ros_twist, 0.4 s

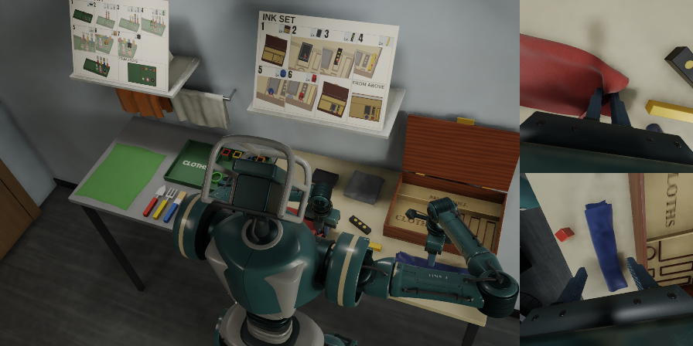R 336 -381 112, 0 0 -100, 100 0 0, 73. L 366 -12 14, 1 4 -100, -3 -100 -4, 16. Base. Camera -568 -419 1512, 56 36 -75, 39 -91 -15

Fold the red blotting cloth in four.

right_twist: {linear: {x: 0.000, y: 0.000, z: 0.000}, angular: {x: 0.00, y: 0.00, z: 0.00}}
right_gripper: {position: 0.073}
left_twist: {linear: {x: -0.001, y: 0.007, z: 0.000}, angular: {x: 0.00, y: 0.00, z: 0.00}}
left_gripper: {position: 0.007}
cmd_vel: {linear: {x: 0.000, y: 0.000}, angular: {z: 0.000}}
